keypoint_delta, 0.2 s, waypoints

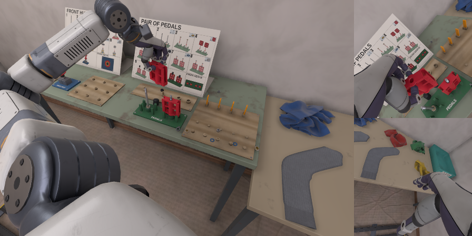R 574 280 -151, 0 100 0, 74 0 68, 96, tips 15 -12 123, 21 106 124, 4 106 125, -13 107 122, -28 104 102. L -70 321 556, 4 100 1, -68 3 -73, 8, tips 18 -30 106, 18 -62 108, 7 -45 62, -10 -42 56, -22 -42 51. Base. Head 47 46. Camera 534, 0 72 70, 100 0 0

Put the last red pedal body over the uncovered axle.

R500500500t500500500 L469510505508500506492500498t500498498i501507497m500500500r500500500l501500500 B500500500
